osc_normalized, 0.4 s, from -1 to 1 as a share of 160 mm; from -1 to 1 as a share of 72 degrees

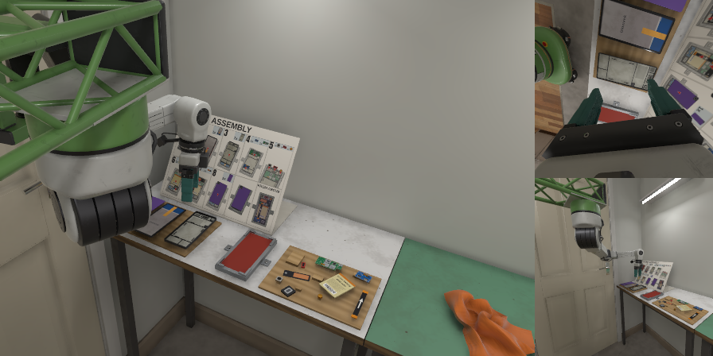R 856 119 946, -11 2 -99, 97 24 -10, 80. Base. Camera -99 -337 1597, 84 21 -50, 27 -96 6

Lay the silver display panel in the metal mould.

[0.049, 0.321, -0.064, 0.097, 0.078, 0.427, -0.70, 0.000, 0.000, 0.000]
